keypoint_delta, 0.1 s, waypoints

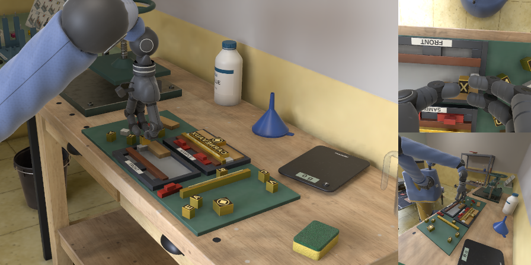R -144 676 1456, -2 100 -3, -54 2 84, 11, tips 0 -18 159, 15 15 160, -15 15 161. Base. Camera 1626, 0 42 91, 100 -1 0

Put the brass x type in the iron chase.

R499511500495501509506500491t500507496i500495497m500493497 B500500500
